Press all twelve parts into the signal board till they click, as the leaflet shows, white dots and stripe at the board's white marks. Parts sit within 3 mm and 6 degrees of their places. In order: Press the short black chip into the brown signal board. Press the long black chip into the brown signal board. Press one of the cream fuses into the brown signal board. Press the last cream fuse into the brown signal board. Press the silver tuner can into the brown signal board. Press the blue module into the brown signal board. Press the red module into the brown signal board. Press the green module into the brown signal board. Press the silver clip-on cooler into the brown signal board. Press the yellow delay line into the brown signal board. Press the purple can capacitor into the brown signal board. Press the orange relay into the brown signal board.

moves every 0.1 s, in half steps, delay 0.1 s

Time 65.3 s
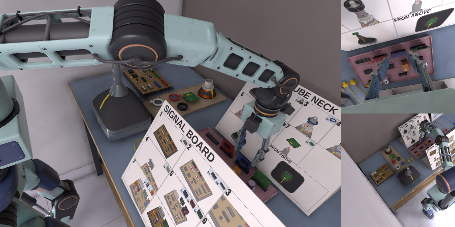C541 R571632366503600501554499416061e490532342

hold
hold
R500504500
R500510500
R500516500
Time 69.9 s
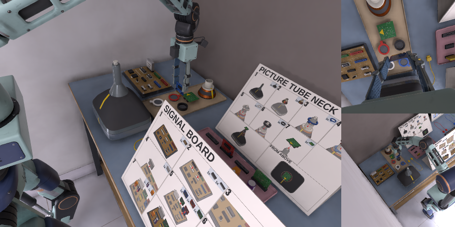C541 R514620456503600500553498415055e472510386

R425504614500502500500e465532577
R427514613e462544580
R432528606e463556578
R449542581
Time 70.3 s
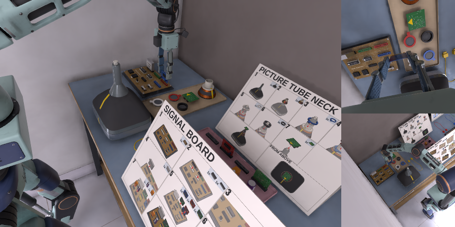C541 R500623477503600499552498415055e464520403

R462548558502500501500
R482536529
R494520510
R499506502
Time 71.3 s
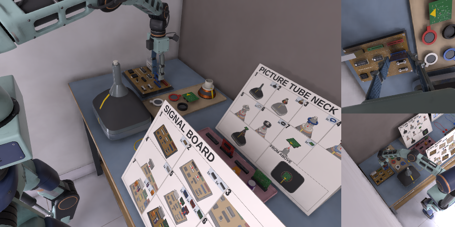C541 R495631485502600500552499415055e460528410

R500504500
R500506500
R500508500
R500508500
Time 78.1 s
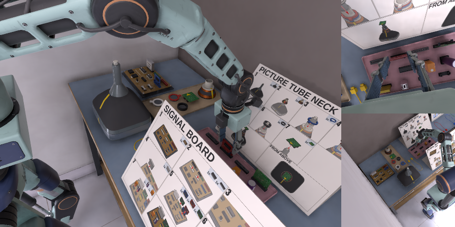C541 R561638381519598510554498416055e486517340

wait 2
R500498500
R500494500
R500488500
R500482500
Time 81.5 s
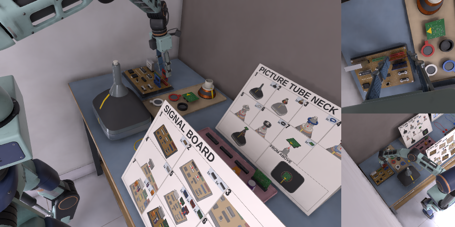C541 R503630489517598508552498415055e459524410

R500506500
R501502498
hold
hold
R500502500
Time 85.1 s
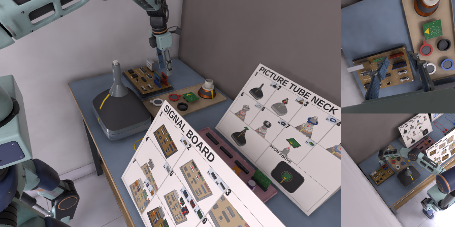C541 R507624483518598506545497411062e460519407

R555498404494532500460
R563500390494536500460
R567500385492536499460e527476455
R567500385493538497469e526480456
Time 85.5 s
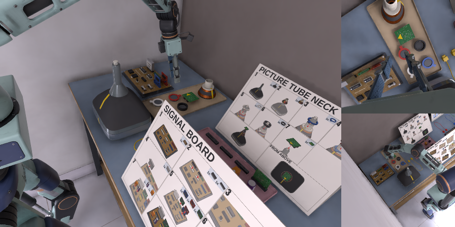C541 R519624462519598498524493403028e465512398

R567500385493538495500
R565500386493538495500
R565500384493538495500
R567500385492538493500
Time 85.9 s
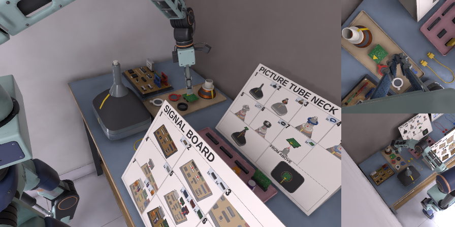C541 R533624437521597488495489401011e469509390

R567502385492536493500
R565502386493536491500e521504468
R565500386493536491500
R566500382494536489500
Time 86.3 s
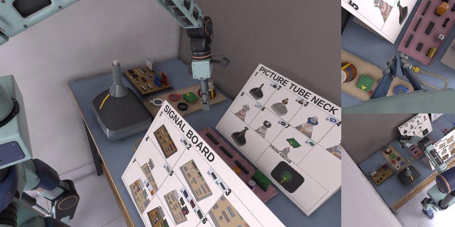C541 R548624411522595478467486407011e473509383

R566502388494536487500
R567502385494536487500
R567500385494536487500
R565500384495534485500
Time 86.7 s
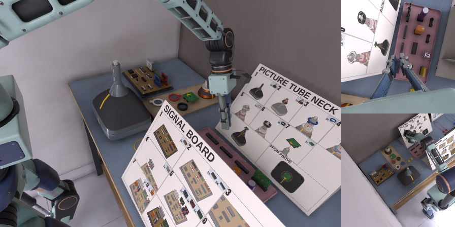C541 R564624383524591467439487422011e478513377

R565500386493534484500
R564504388493534484500e524542467
R564510392496532483500
R555518406496528483500
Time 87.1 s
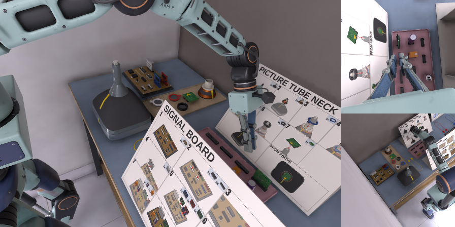C541 R576625362524588459422492438011e484523370

R537526435496518488500
R524528462497510492500
R511520483
R503510497
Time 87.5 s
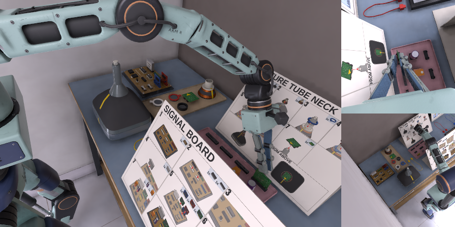C541 R582630352525586455416496446011e487532367

R501504503501500498500
hold
R500500500
hold
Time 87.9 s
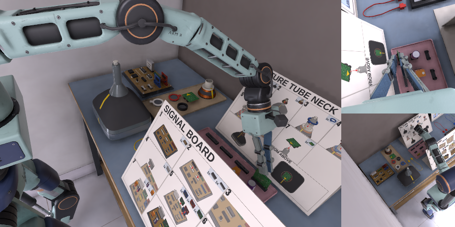C541 R582630352526586455416497446011e487532368

R500502500
R498508499
R498514499
R500516500
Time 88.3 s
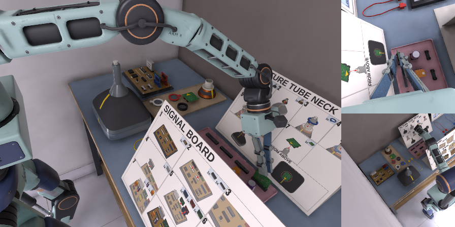C541 R582632352526586455416497446011e487533368

R500516500
R500512500
R500506500
hold
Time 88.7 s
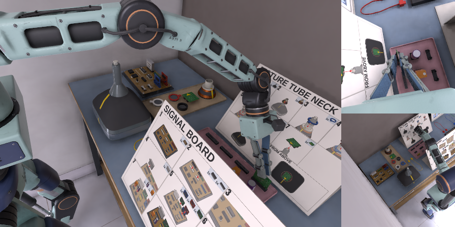C541 R582634352526586455416497446011e487535368

R500500500500500500489
hold
hold
hold
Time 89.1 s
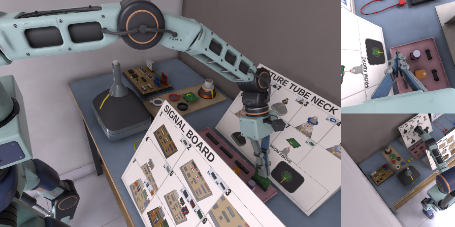C541 R582635352526586455416497446001e487535368

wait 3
R500496500
R500492500
R500488500
R500486500
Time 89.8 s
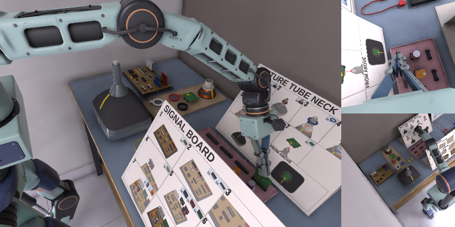C541 R582633352526586455416497446000e487534368

R500480500
R500478500
R500484500
hold
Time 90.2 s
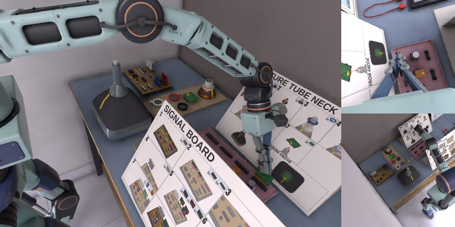C541 R582629352526586455416497446000e487531368

hold
hold
R495492507499496502500
R488478519500490506500
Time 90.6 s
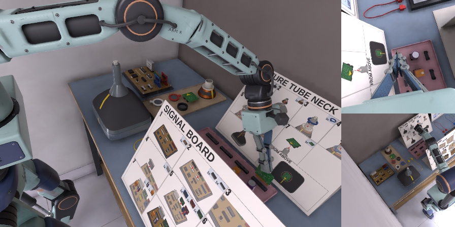C541 R581628353526586455417495444000e486530368

R475452546502478516500
R460432574503462525500
R444430598505448532500
R435446610506442535500e478440500
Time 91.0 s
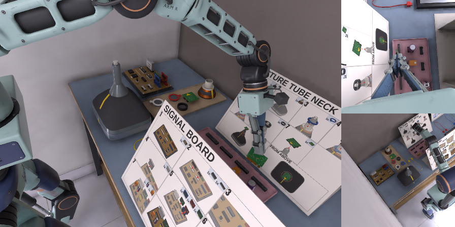C541 R573617367522590463435485425000e482516369

R435468616508438535500e484460498
R434486618510436534500
R434498618512434530500
R433500620513434527500
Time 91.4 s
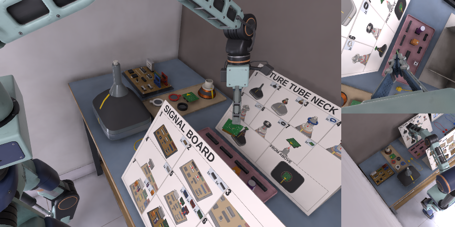C541 R559612392514596477482480404000e479509370

R433500615514434525500
R432502617515432523500
R434502618518432520500
R435500614519432516500e505512504
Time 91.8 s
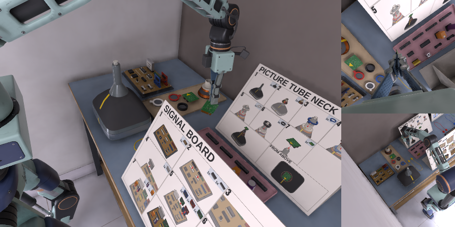C541 R544613418505600492534491406000e478509373

R435500614520432514500e505516504
R433500615522432511500e504518510
R435500616522434509500
R433502613525434508500
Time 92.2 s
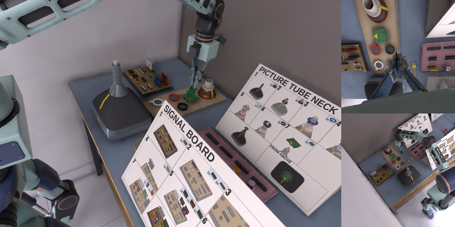C541 R530613443496600507576508435000e478513376

R435502614526434504500
R435502614528434500500
R432500617529434497500
R435500616532436495500
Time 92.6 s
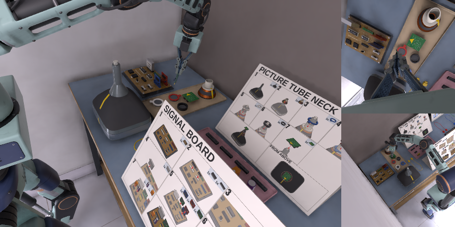C541 R515614468487597522597517483000e478520382

R435500614533436494500
R436504612533438492500e493554538
R439508609532442489500e488558541
R444514598530448488500
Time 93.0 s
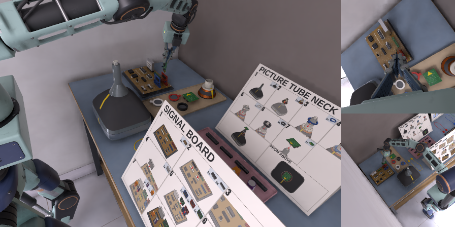C541 R499615496477590536592508538000e476531392

R458532574525462491500
R476548544516478493500
R492556520508490497500
R500556506
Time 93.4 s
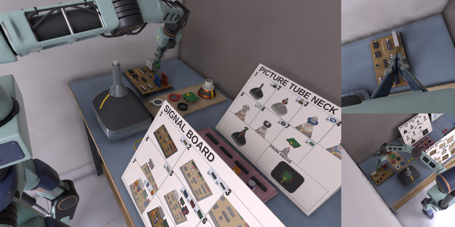C541 R494624504474587541585501552000e473542399

R500540500
R501520498
R501506498
hold
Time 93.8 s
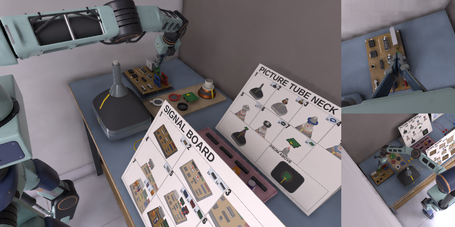C541 R494629504474587541585500552000e472546400

hold
hold
R500502500501500498500
R500504500
R500504500
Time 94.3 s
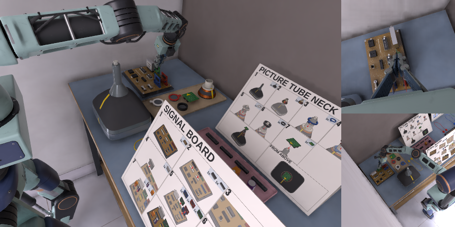C541 R494630504475587542585499552000e473545399

R502506501
R500508500
R500508500
R500512500
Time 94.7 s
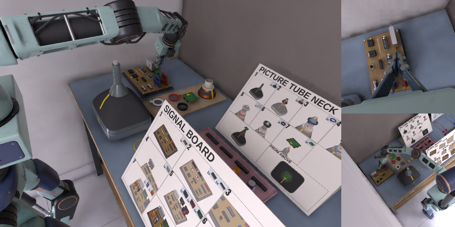C541 R494631504475587542585499552000e473546399

R500516500
R498520499
R498524499
R498526499498500499500
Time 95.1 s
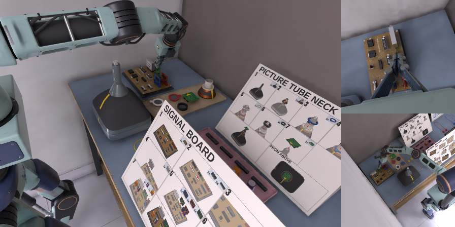C541 R494631504475587543586499552000e472547399

R497530501
hold
R496530499
hold
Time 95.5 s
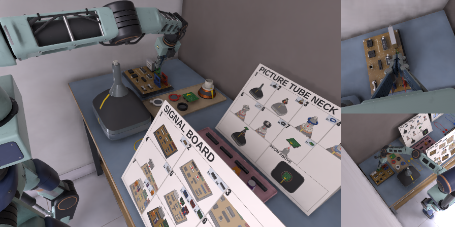C541 R495631504476587543586499551000e472547399

hold
R496516499
R496502499
R496496499
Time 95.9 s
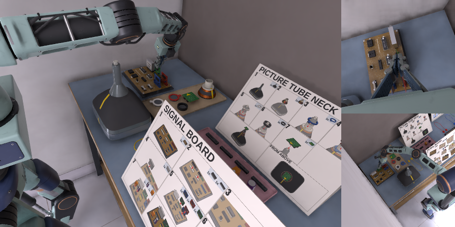C541 R494631504475587542586499552000e473546399

R498494499500500500500
R500492500
R500494500
hold
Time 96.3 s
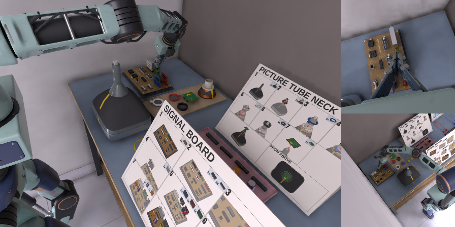C541 R494629504476587542586499552000e473545398

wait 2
R499502502
R499506502
R499508502
R500508500
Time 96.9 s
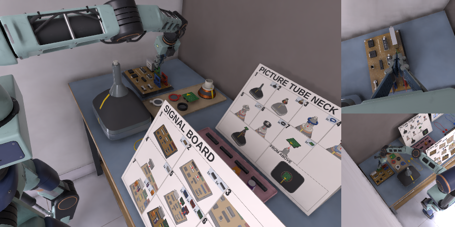C541 R494630504475587542586499552000e473545399

R500508500
R500510500
R500512500
R500514500
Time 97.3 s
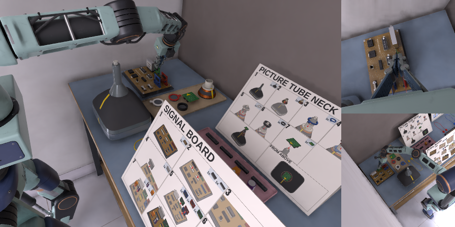C541 R494631504475587543586499552000e473546399

R500516500
R500520500
R498522499
R498524499
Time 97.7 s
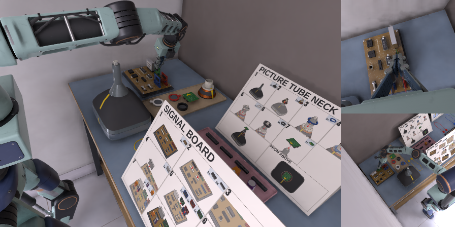C541 R494632504475587543586499551000e473547399

hold
hold
R498508499
R498500499
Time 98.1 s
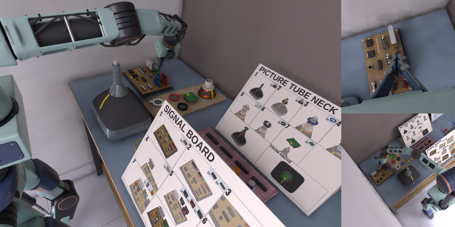C541 R494633504476587543586499551000e472547399

R498498499
hold
hold
R500498500498500499514
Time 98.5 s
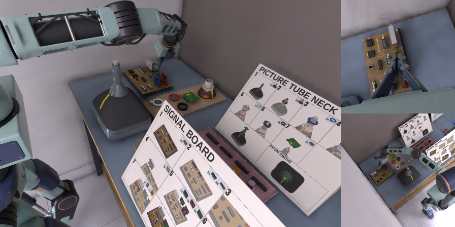C541 R494633504475587542586499552000e473547399

R500498500498500499503
hold
R501492498
R501484496
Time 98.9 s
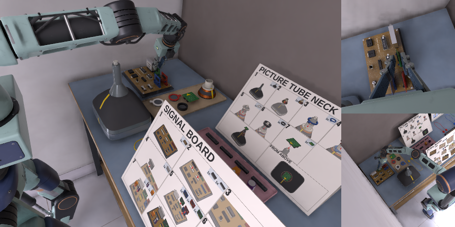C541 R494632504476588542586499552020e472546399

R506474485
R510470470498500499500
R521478435494500498500e533456444
R532490403490500494521e540452426
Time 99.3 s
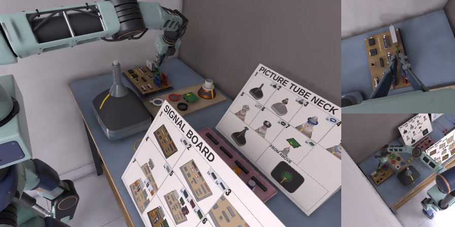C541 R496627499476588541586499551008e477538392

R542498379488500493500
R541500370488498493500
R542500368487498495500
R543500371487498495500
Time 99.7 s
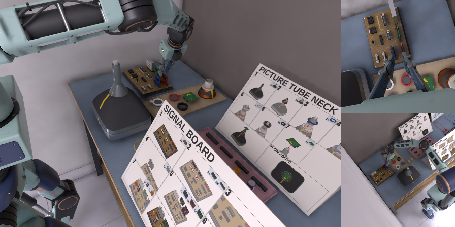C541 R504626473482592534586498551029e484527373

R543500371485498494500
R542500366485498494500
R542500366485498494500e503466428
R543500371486498492500e500472429
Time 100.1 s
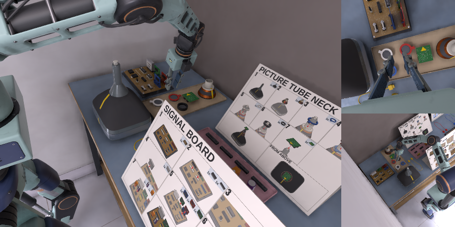C541 R514626444486596525585499552029e485518357

R544500369486498492500
R542500368485498494500
R543500369485500494500
R543500371485500494500
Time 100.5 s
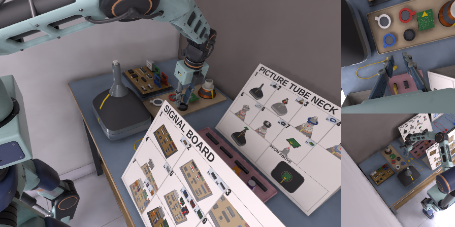C541 R524626412492599514585500553029e484511342

R542502368485498494500
R544506369488498493500
R541522374488498493500e494502450
R538538382488500493500e499514459
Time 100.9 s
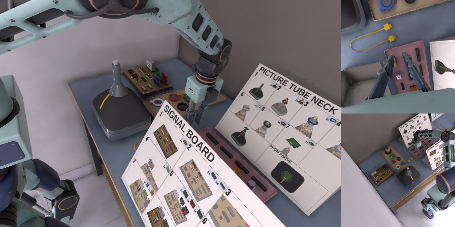C541 R532627387496600506584500554029e482509331

R529550404489500496500e505524472
R521552435493500497500
R511538466494500498500
R504522489
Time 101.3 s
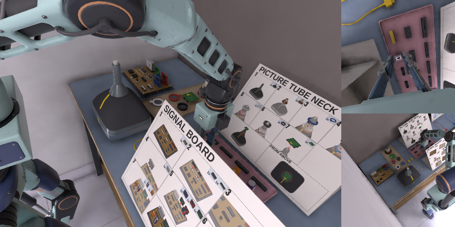C541 R538637369498600500584502554029e483514326

hold
hold
R500500500
hold
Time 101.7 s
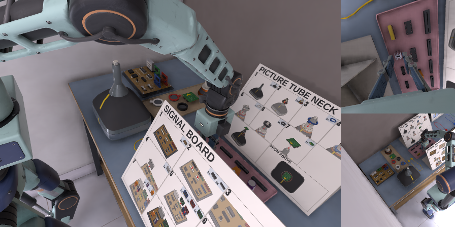C541 R538639368499600498584502554029e483515327

hold
R499504502501500498500
R499508502
R500512500
R500516500
R500518500
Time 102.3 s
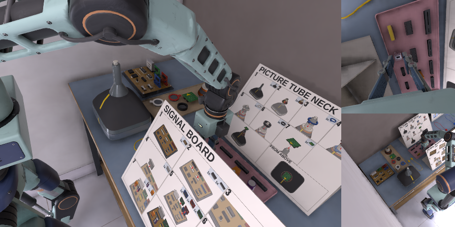C541 R538641368500600499584501554029e484516327

R500516500
R501510498
hold
R500502500
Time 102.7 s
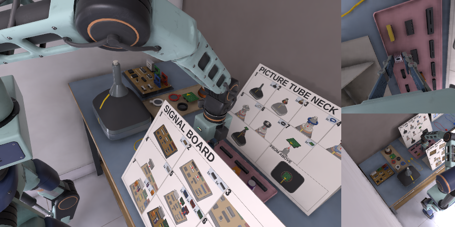C541 R538643368500600499584501554029e484517328

R500502500502502501480
hold
R500500500500500500500
hold
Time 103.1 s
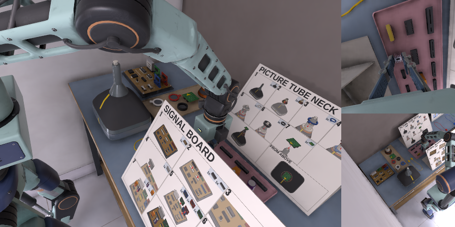C541 R538644368500600500585501553020e484518327

hold
hold
R500498500
R500496500
R500492500
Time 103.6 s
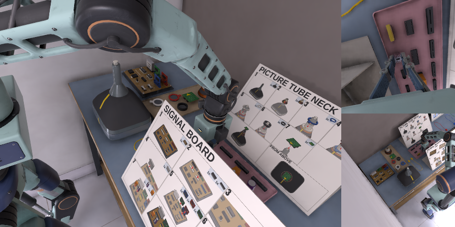C541 R538643368500600499584501554020e484517327

R500490500
R500486500
R500484500
R500484500
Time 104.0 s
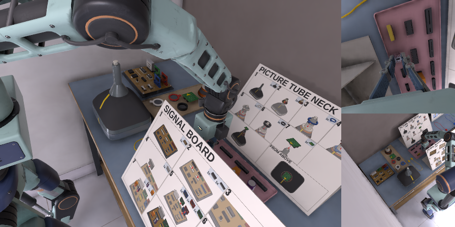C541 R538641368500600499584501554020e484515327

R500484500
R500482500
hold
hold
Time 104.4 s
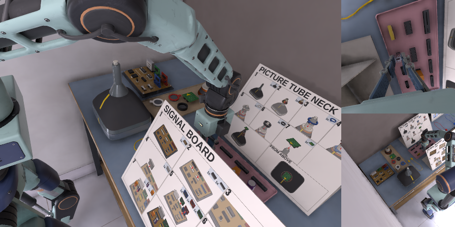C541 R538637368500600499584501554020e483513327

hold
hold
R494490509500502500500
R487478521500508500500
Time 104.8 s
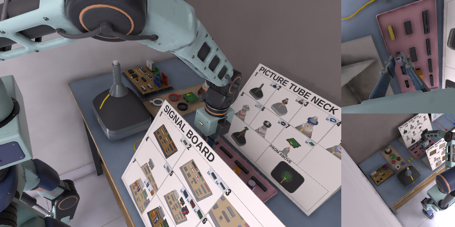C541 R538637369500600499585501553020e483513327

R473466547500518500500
R457460575500528500500
R442470602499536502500e490460563
R435488614499542502500e494474575
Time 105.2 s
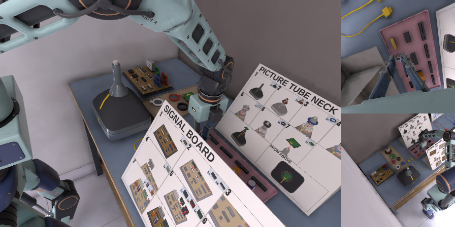C541 R531630381500600499592500539020e480504336

R430498621500546500500e492480585
R430498621500546500500e487482592
R430500621502546501500e484488595
R430500621502546501500e479492595
